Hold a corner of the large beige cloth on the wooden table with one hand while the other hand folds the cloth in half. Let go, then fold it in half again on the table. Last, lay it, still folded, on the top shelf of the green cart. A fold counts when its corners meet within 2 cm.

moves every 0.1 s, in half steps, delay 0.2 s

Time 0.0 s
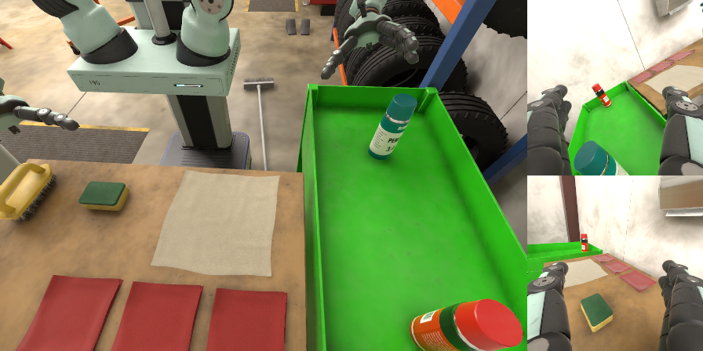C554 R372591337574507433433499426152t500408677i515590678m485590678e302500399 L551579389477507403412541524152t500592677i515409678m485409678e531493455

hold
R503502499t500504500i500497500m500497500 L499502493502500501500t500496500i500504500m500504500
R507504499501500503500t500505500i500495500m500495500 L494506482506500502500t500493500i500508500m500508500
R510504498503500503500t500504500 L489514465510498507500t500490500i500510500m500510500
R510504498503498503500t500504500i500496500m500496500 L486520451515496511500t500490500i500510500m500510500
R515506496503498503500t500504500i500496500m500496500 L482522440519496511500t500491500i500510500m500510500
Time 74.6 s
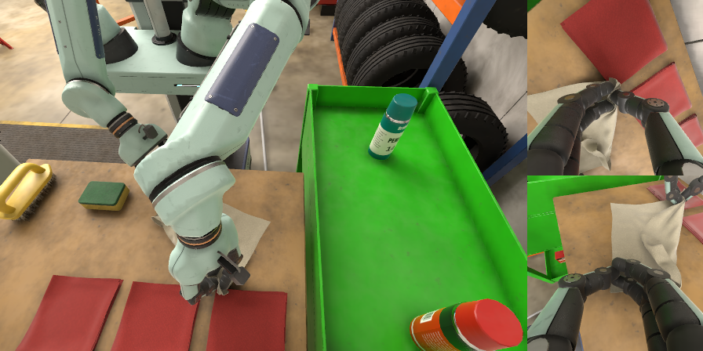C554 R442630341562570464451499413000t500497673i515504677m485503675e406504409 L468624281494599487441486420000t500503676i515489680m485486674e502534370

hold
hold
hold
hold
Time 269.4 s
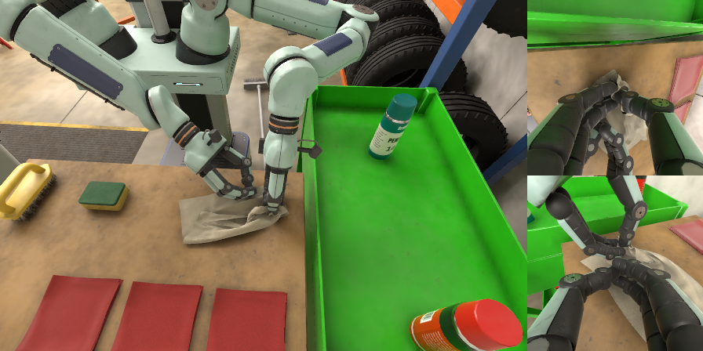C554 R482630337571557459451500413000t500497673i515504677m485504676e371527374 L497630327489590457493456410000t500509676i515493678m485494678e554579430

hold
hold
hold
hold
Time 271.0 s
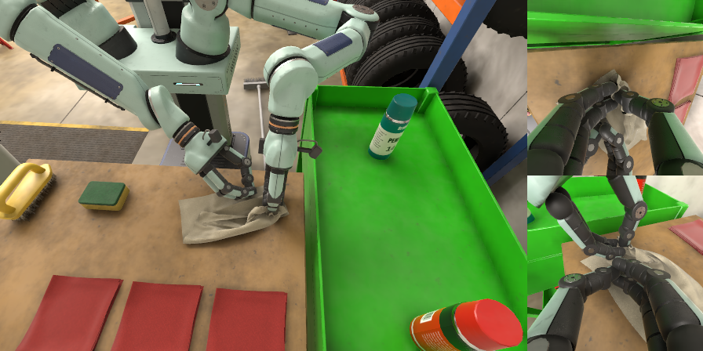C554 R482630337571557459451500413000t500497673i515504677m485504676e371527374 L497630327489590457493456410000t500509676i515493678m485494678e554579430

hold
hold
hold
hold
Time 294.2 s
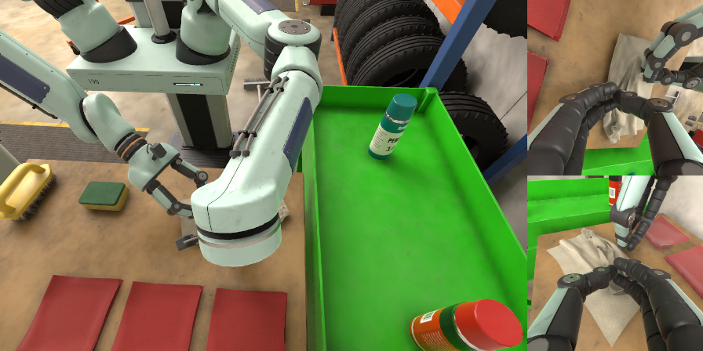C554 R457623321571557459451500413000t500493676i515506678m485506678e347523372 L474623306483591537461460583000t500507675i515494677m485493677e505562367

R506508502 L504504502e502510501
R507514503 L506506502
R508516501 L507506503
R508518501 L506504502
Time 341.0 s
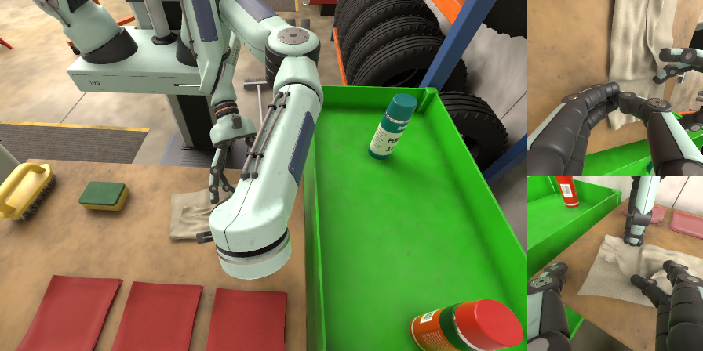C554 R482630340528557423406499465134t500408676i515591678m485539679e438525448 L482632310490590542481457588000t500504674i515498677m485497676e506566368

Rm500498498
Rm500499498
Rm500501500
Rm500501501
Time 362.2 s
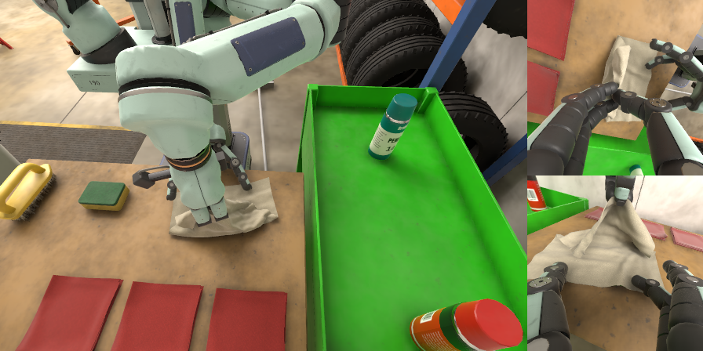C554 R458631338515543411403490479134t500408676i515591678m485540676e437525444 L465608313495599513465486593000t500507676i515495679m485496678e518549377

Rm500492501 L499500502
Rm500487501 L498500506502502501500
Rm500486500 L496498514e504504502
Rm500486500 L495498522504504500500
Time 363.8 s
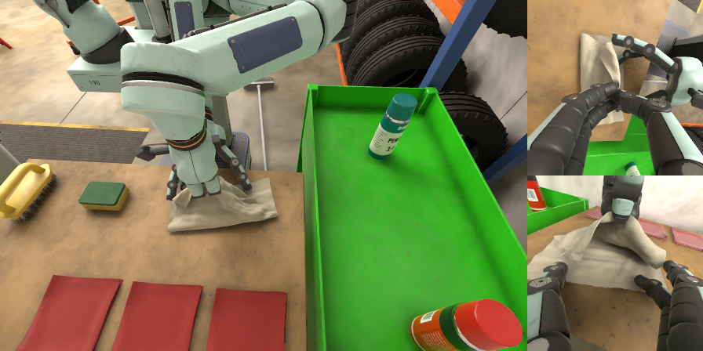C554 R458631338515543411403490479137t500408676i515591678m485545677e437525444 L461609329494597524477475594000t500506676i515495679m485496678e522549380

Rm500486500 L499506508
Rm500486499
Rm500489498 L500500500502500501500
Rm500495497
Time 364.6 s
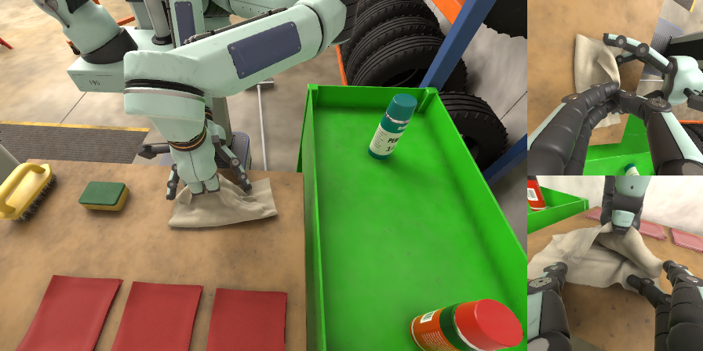C554 R457631338515543411403489479131t500408676i515591678m485531677e437525444 L460611332494596527479472594000t500506676i515495679m485496678e523549380

Rm500505503
Rm500497502
Rm500492501
Rm500487501
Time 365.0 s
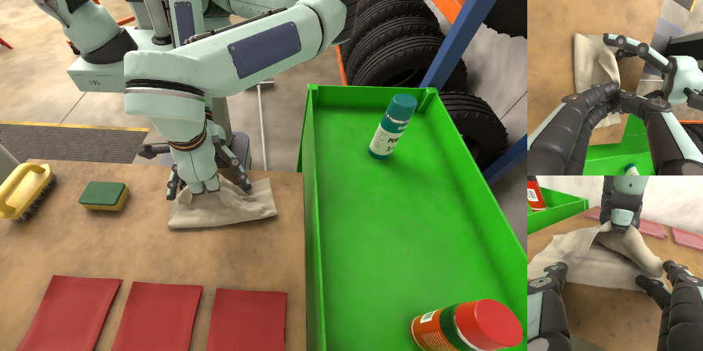C554 R458631338515543411403491479138t500408676i515591678m485547677e437525444 L461611332494596527479472594000t500506676i515495679m485496678e523549380

Rm500486500
Rm500486500
Rm500487499
Rm500492498
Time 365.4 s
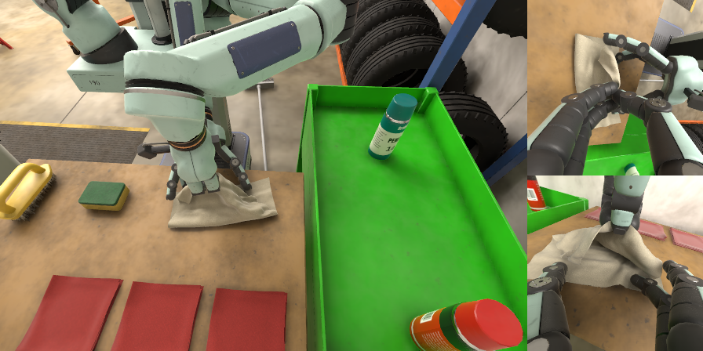C554 R457631338515543411403490479134t500407676i515591678m485538679e437525444 L461611332494596527479472594000t500506676i515495679m485496678e523549380

Rm500498498
Rm500504498
Rm500511498
Rm500513499
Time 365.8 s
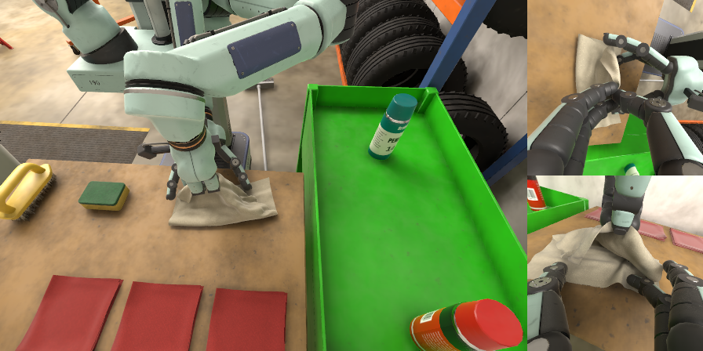C554 R457631338515543411403489479131t500407676i515591678m485531678e437525445 L461611332494596527479472594000t500506676i515495679m485496678e523549380

Rm500516501
Rm500504502
Rm500496502
Rm500492501
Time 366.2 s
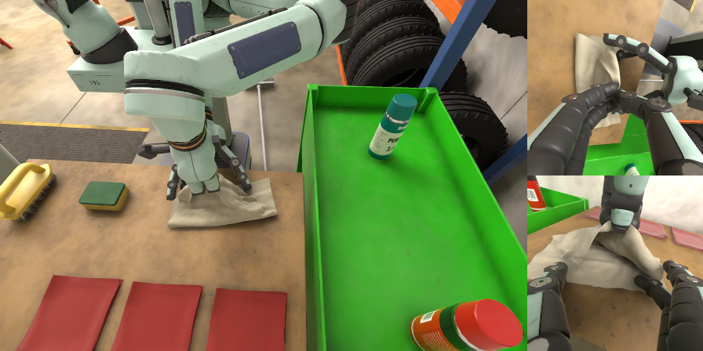C554 R458631338515543411403490479138t500408676i515591678m485547677e437525444 L461611332494596527479472594000t500506676i515495679m485496678e523549380

Rm500486500
Rm500485500
Rm500485499
Rm500487499
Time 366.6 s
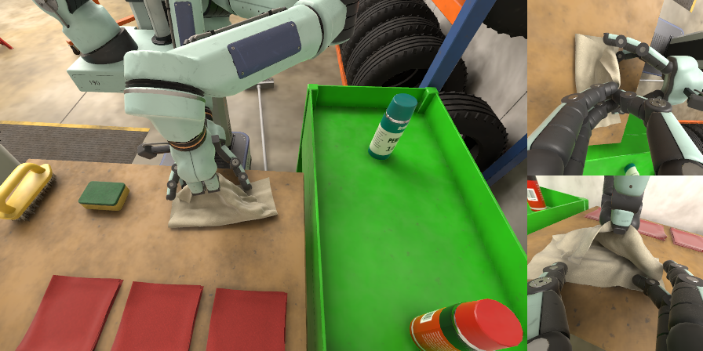C554 R457631338515543411403490479135t500407676i515591678m485539678e437525444 L461611332494596527479472594000t500506676i515495679m485496678e523549380

Rm500493498
Rm500499498
Rm500507498
Rm500513499
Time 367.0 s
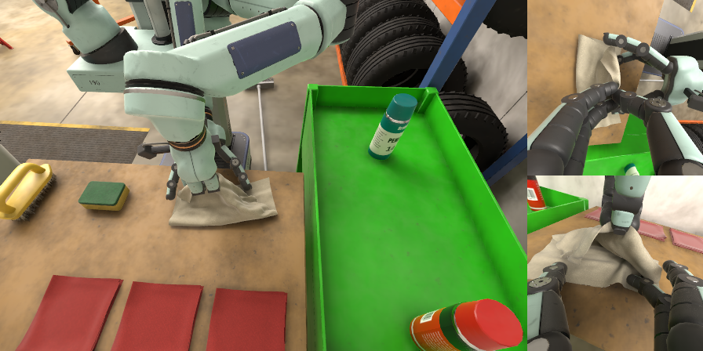C554 R457631338515543411403489479131t500407676i515591678m485531678e437525445 L461611332494596527479472594000t500506676i515495679m485496678e523549380

Rm500516500
Rm500517502
Rm500504502
Rm500494501
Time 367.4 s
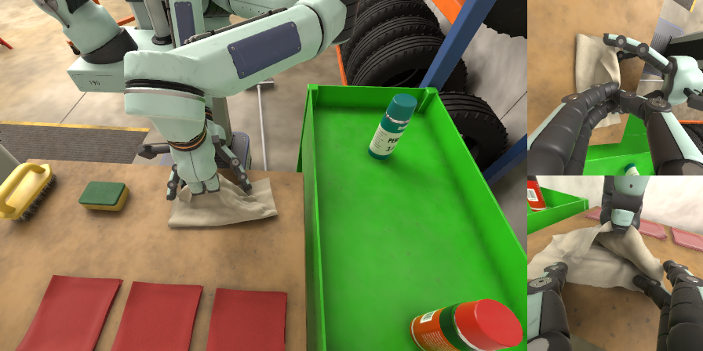C554 R458631338515543411403490479137t500408676i515591678m485545677e437525444 L461611332494596527479472594000t500506676i515495679m485496678e523549380

Rm500490500
Rm500484499
Rm500483499
Rm500484499
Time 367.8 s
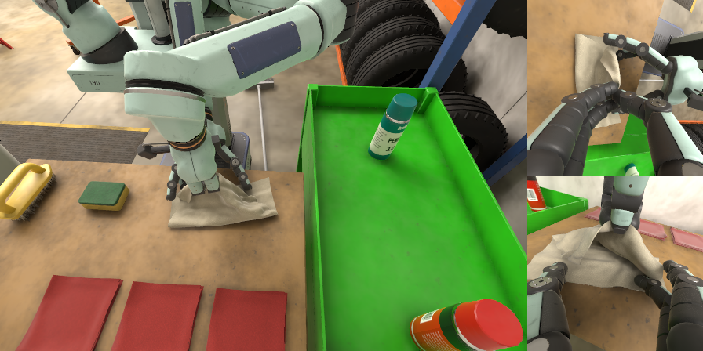C554 R457631338515543411403490479137t500408676i515591678m485543678e437525444 L461611332494596527479472594000t500506676i515495679m485496678e523549380

Rm500487499
Rm500494499
Rm500502500
Rm500510500
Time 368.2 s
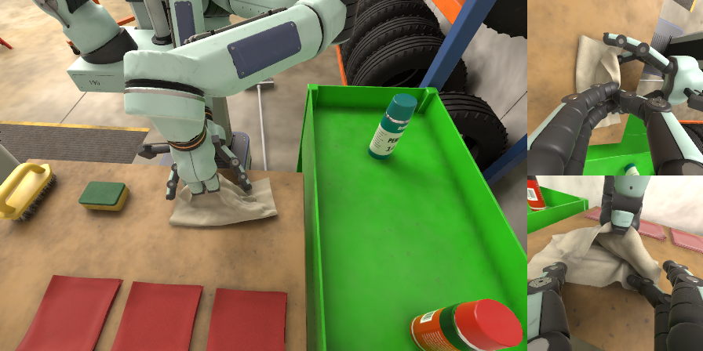C554 R457631338515543411403489479131t500407676i515591678m485531678e437525445 L461611332494596527479472594000t500506676i515495679m485496678e523549380

Rm500514500
Rm500516500
R497506501m500516500
R497502501m500509501
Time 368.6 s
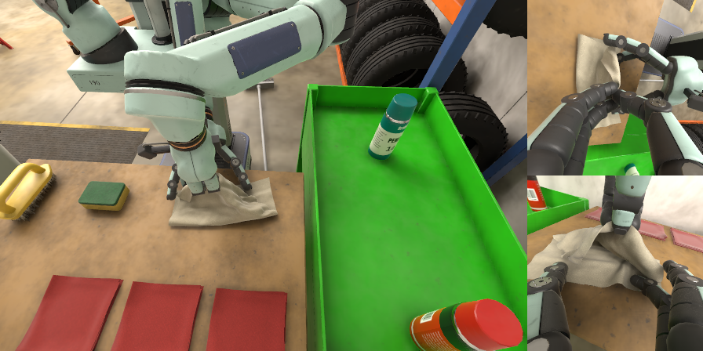C554 R458631338515543411403490479134t500408676i515591678m485540678e437525444 L461611332494596527479472594000t500506676i515495679m485496678e523549380

R498494504m500496501
R501486507m500490500
R509484508499498502500m500490500
R519488511m500494500
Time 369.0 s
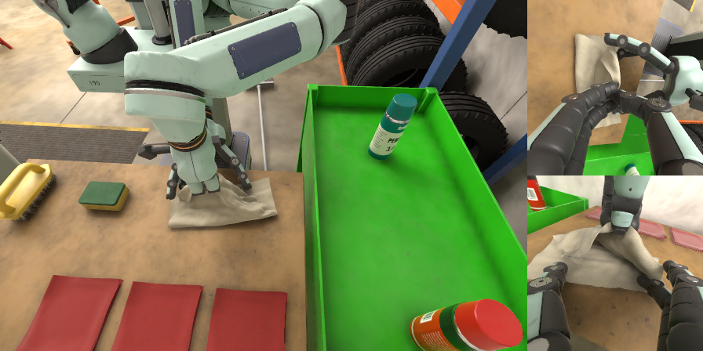C554 R457630339515544411403489479138t500408676i515591678m485547678e437524445 L461611332494596527479472594000t500506676i515495679m485496678e523549380

R529494513499498497500
R537498516m500498500e504504511
R538502514499498497500e499498493
R536502513499498497500e493494480
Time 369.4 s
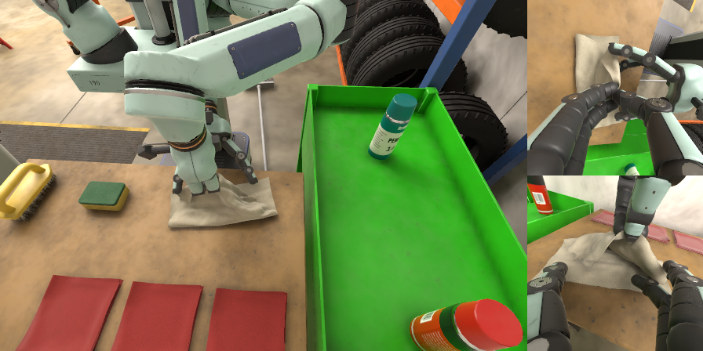C554 R462628341516543411403490477135t500408676i515591678m485540678e437523448 L461611332494596527479472594000t500506676i515495679m485496678e523549380

R527500509499498497500e494496484
R520500509
R511500505
hold
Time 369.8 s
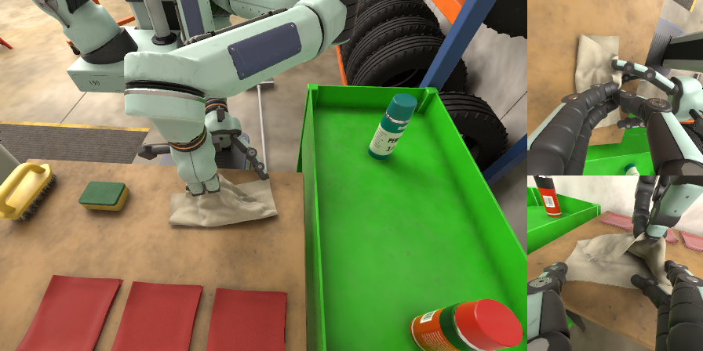C554 R469628344518542411403491476134t500408676i515591678m485539678e436522446 L461611332494596527479472594000t500506676i515495679m485496678e523549380

hold
Rm500504500
Rm500521501
hold
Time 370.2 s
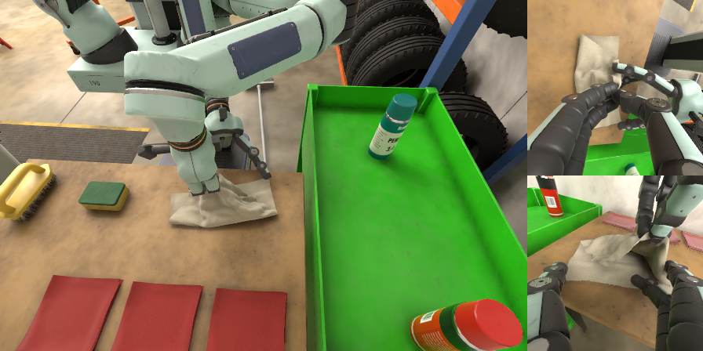C554 R470628344518542411403492476134t500408676i515591678m485539678e436523446 L461611332494596527479472594000t500506676i515495679m485496678e523549380

Rm500517500
Rm500512500
Rm500509501
Rm500507501
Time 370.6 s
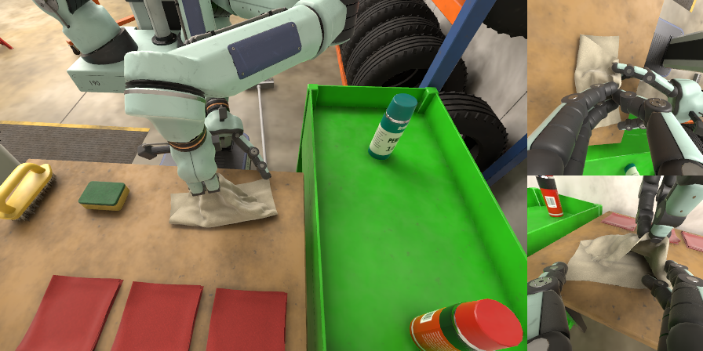C554 R470628344518542411403492476145t500408676i515591678m485560679e436523446 L461611332494596527479472594000t500506676i515495679m485496678e523549380

Rm500507500
Rm500507500
Rm500507500
Rm500506500
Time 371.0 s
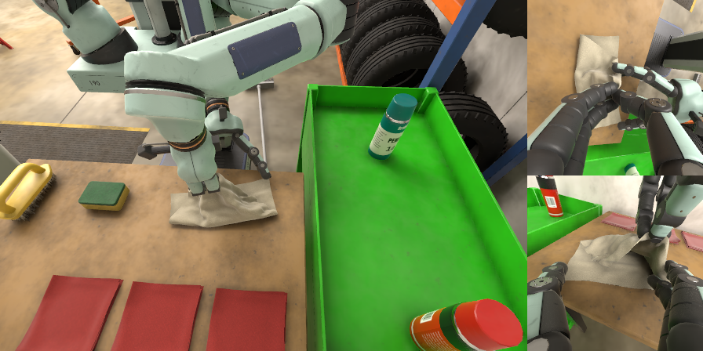C554 R470628344518542411403492476150t500408676i515591678m485570680e436523446 L461611332494596527479472594000t500506676i515495679m485496678e523549380

Rm500506500
Rm500506500
Rm500507499
Rm500507499
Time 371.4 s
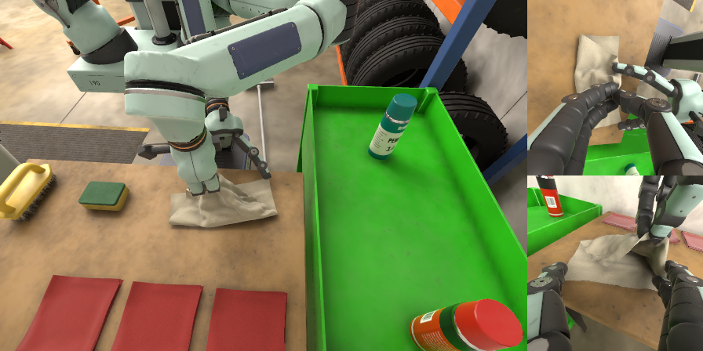C554 R470628344518542411403492476152t500408676i515591678m485580680e436523446 L461611332494596527479472594000t500506676i515495679m485496678e523549380

Rm500507498
Rm500505499
Rm500503499
R500502500
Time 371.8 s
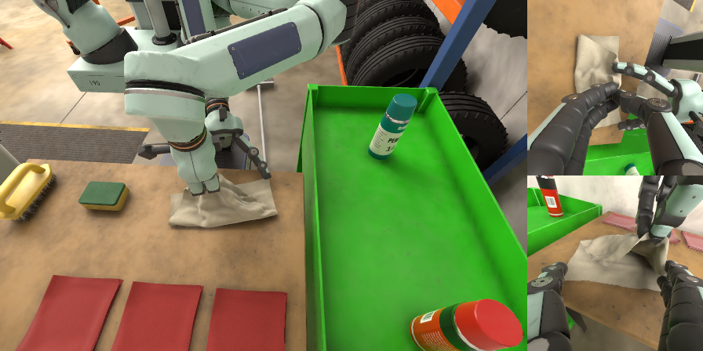C554 R470628344518542411403492476152t500408676i515591678m485588679e436523446 L461611332494596527479472594000t500506676i515495679m485496678e523549380

R499504497
R500508496
R501512494
R501516494
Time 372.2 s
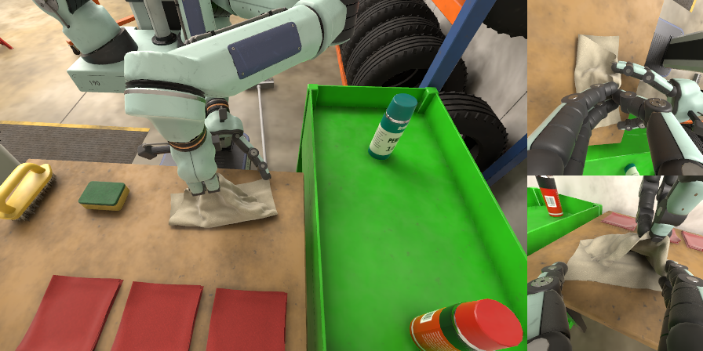C554 R470629344518542411403492476152t500408676i515591678m485590678e436523446 L461611332494596527479472594000t500506676i515495679m485496678e523549380

R501516494
R500512496
R499510497
hold
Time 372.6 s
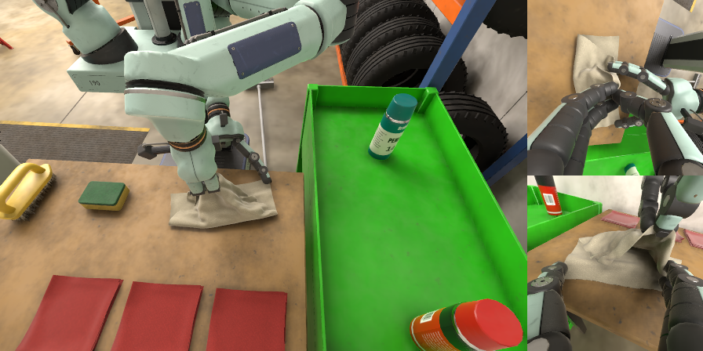C554 R470631343518542411403492476152t500408676i515591678m485590678e437525444 L461611332494596527479472594000t500506676i515495679m485496678e523549380

hold
hold
R498510499e499502491
Re492496473
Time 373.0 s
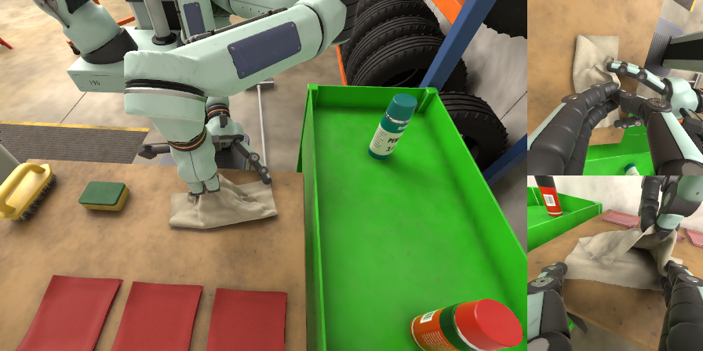C554 R470632342519542411403493476152t500408676i515591678m485591678e437526444 L461611332494596527479472594000t500506676i515495679m485496678e523549380

Re484492456
R498510499501500503500e479490452
Re479492452
Re479494452
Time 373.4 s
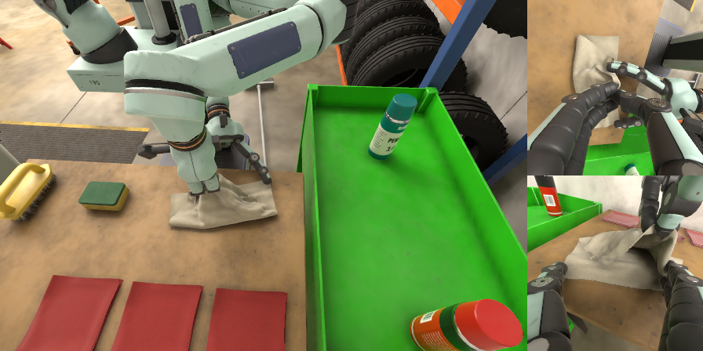C554 R470632342519542411403493476152t500408676i515591678m485591678e435524439 L461611332494596527479472594000t500506676i515495679m485496678e523549380

Re478498449
Re476500449
Re476502450
R498508499e483502464
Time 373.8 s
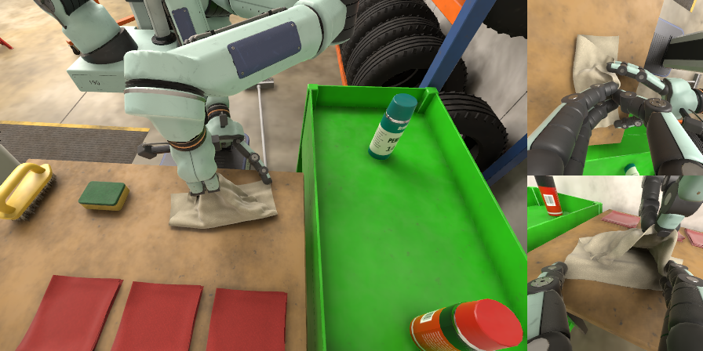C554 R470632342519542411403493476152t500408676i515591678m485591677e430522429 L461611332494596527479472594000t500506676i515495679m485496678e523549380

R498506499500500504500e493504482
R499504502499502508500
R499502506498508510500
R500502515500518511500
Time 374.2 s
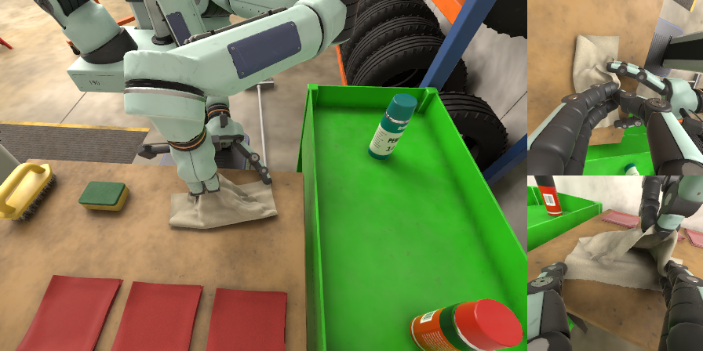C554 R470632342518542411403492476152t500407676i515591678m485591678e426521421 L461611332494596527479472594000t500506676i515495679m485496678e523549380

R501502522501528509500
R503504528499534506500
R503506528499534506500
R502506525499530506500
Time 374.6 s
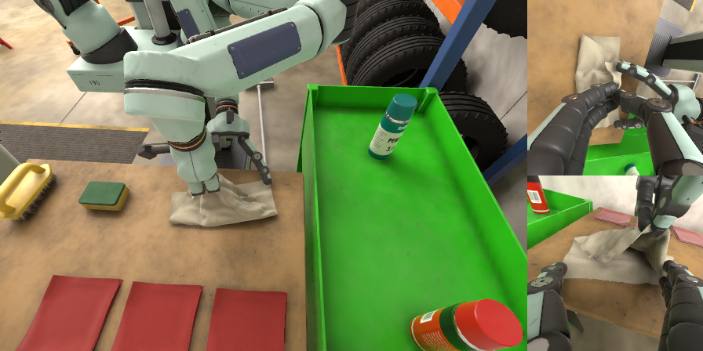C554 R470631345507542410401489487152t500407676i515591678m485591678e429522426 L461611332494596527479472594000t500506676i515495679m485496678e523549380

R501506518500522504500e512526503
R500506511502512505500e505518493
Re501508494
hold
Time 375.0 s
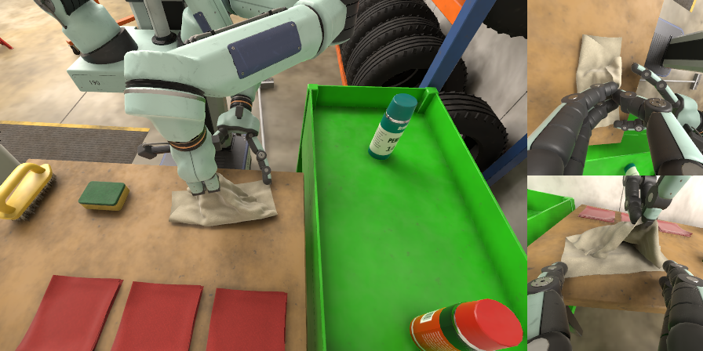C554 R471631350488542410401489509152t500408676i515591678m485591678e433527430 L461611332494596527479472594000t500506676i515495679m485496678e523549380

hold
R497506501500500504500
hold
hold
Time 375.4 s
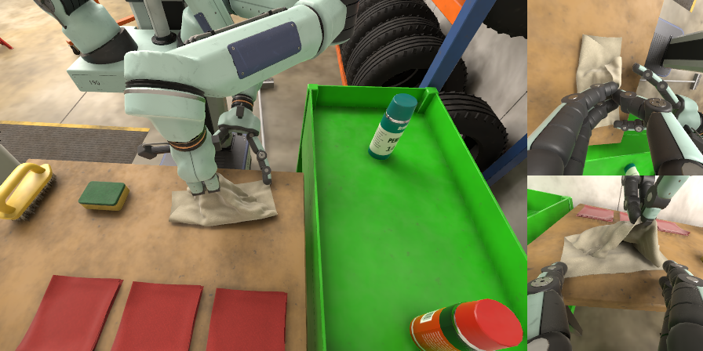C554 R471631350487542410401489509152t500407676i515591678m485591678e433528430 L461611332494596527479472594000t500506676i515495679m485496678e523549380

hold
hold
hold
hold
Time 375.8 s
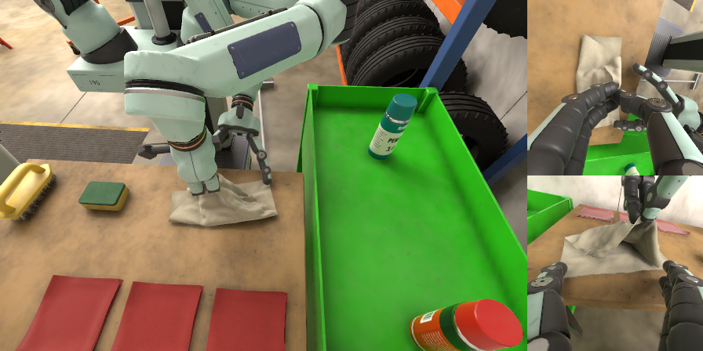C554 R471631350487542410401489510152t500407676i515591678m485591678e434528430 L461611332494596527479472594000t500506676i515495679m485496678e523549380

hold
R497504501
R499498502
R498492504503498503500
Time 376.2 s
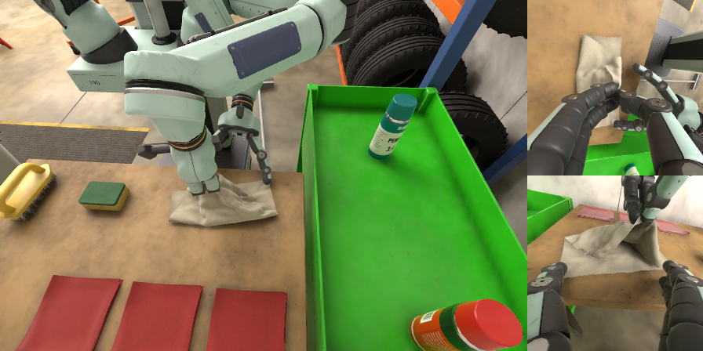C554 R471631350487542410401489510152t500407676i515591678m485591678e434528430 L461611332494596527479472594000t500506676i515495679m485496678e523549380

R500486504504494502500
R501484507507486499500
R504486511509478495500
R505490513511472494500
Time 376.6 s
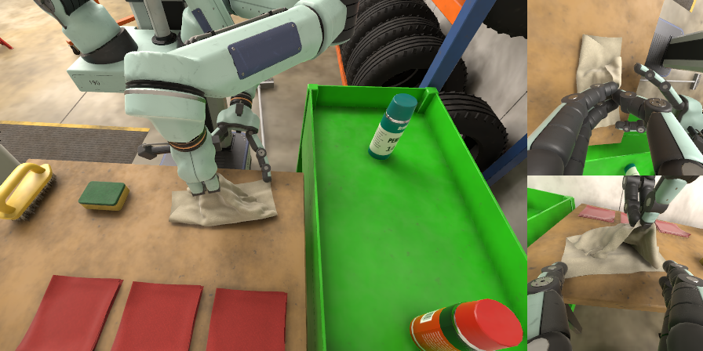C554 R471629350489544411401488506152t500408676i515591678m485591678e432525430 L461611332494596527479472594000t500506676i515495679m485496678e523549380

R505492513511470494500
R503492512514470493500
R505494513514470493500
R505494513512468492500
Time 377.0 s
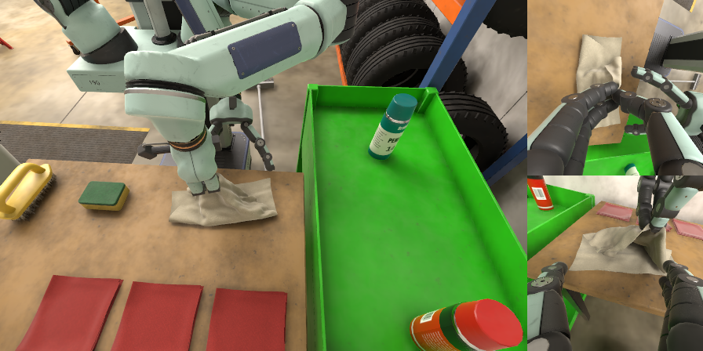C554 R472627353509550414401492485152t500408676i515591678m485591678e426515427 L461611332494596527479472594000t500506676i515495679m485496678e523549380

R506496516509468493500
R506498516504468495500
R509500515500468496500
R509504515497468497500
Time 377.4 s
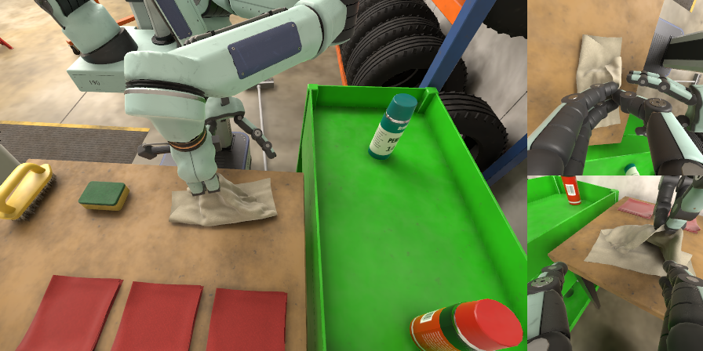C554 R474626357530556423407499463152t500408676i515591678m485591678e417507420 L461611332494596527479472594000t500506676i515495679m485496678e523549380

R509504515495466496500
R505506513495466496500
R501506507494468493500
R498506504494468493500
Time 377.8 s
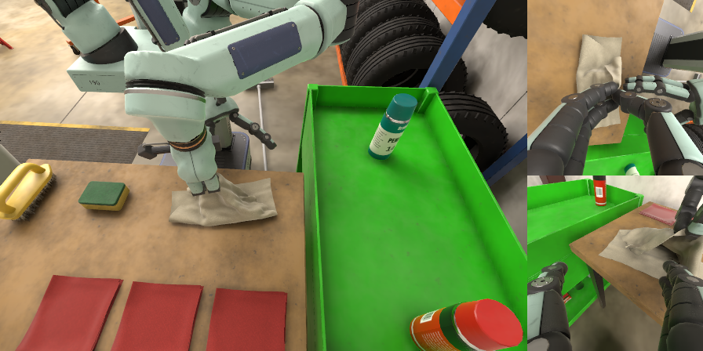C554 R477627360549553431418499442152t500408676i515591678m485591678e411507412 L461611332494596527479472594000t500506676i515495679m485496678e523549380

R497508503494470493500
R496506500496478494500
R496504500497484497500
hold
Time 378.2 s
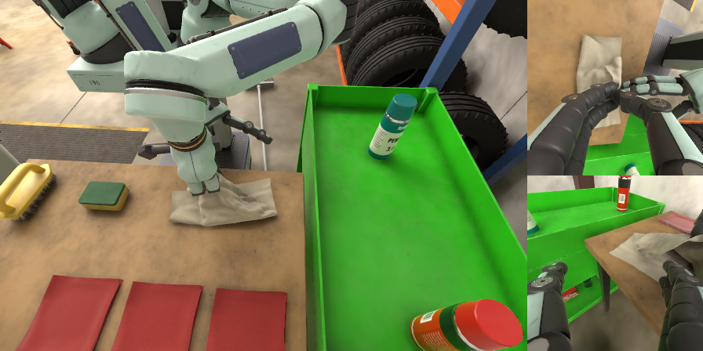C554 R477628362565548441433500426152t500408676i515591678m485591678e404510402 L461611332494596527479472594000t500506676i515495679m485496678e523549380

hold
hold
Rt500497497
Rt500511504
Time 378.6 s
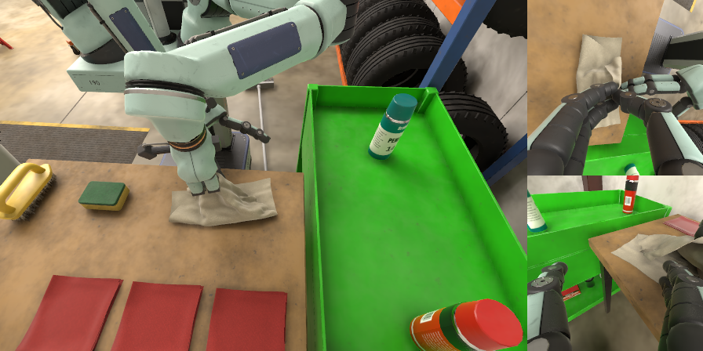C554 R477628362568547444436500423152t500408676i515591678m485591678e401511398 L461611332494596527479472594000t500506676i515495679m485496678e523549380

Rt500527509
Rt500527508
Rt500528506
Rt500528503
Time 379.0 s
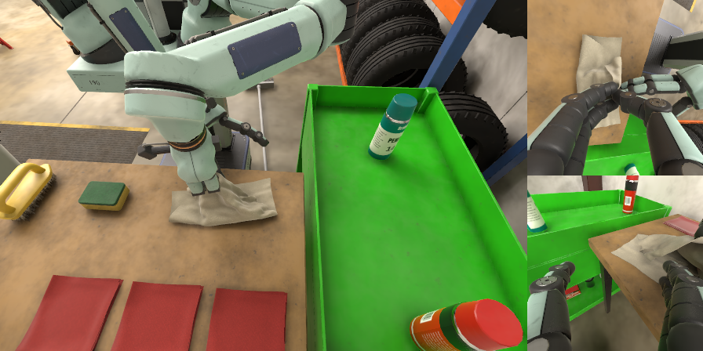C554 R476628362568547444436500423143t500425682i515591678m485591678e401511398 L461611332494596527479472594000t500506676i515495679m485496678e523549380

Rt500526502
Rt500518500
Rt500512499
Rt500508498
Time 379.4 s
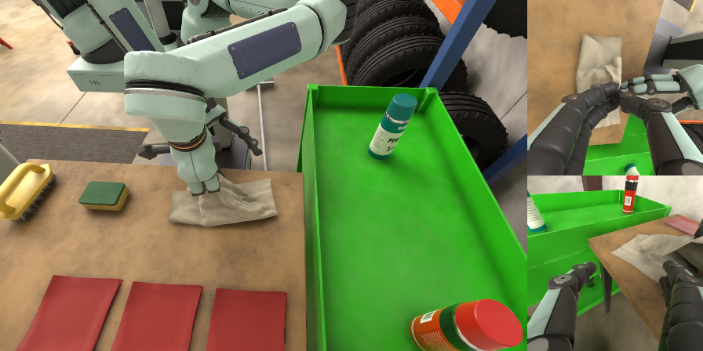C554 R476628362568547444436500423110t500458686i515591678m485591678e401511398 L461611332494596527479472594000t500506676i515495679m485496678e523549380

Rt500507498
Rt500507497
Rt500507497
R502500496t500507497
